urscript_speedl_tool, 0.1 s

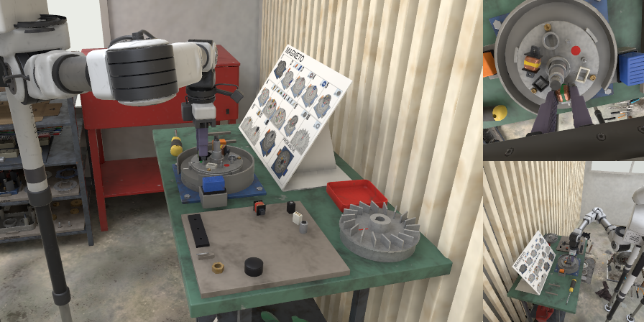R -85 441 1000, 0 100 0, 24 0 -97, 21. Base. Camera 519, 1 43 90, 100 -2 0

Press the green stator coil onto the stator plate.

speedl(in_tool([-0.003, -0.002, 0.016, 0.00, 0.00, 0.00]), a=5)
rq_move(255)
set_base([0.000, 0.000, 0.00])
